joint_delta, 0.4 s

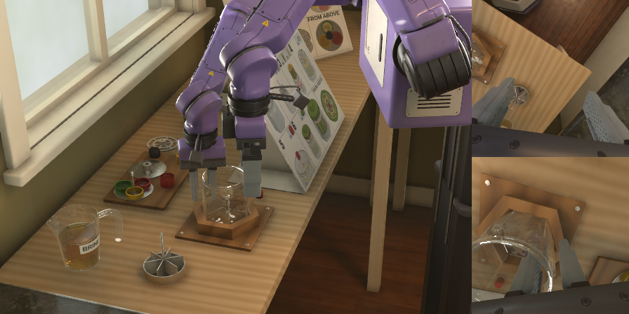R joints 100 -14 51 62 101 71 -50, 499 104 83, 0 0 -100, 100 8 0, 26. L joints 159 -16 -28 120 47 -60 -26, 411 357 271, 0 0 -100, 0 100 0, 94. Torso joints 817. Base. Camera 466 1516 944, -2 -88 -48, -100 4 -3

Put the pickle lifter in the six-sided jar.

R513504506506503509496500 L443523546445484536537460 B500500500
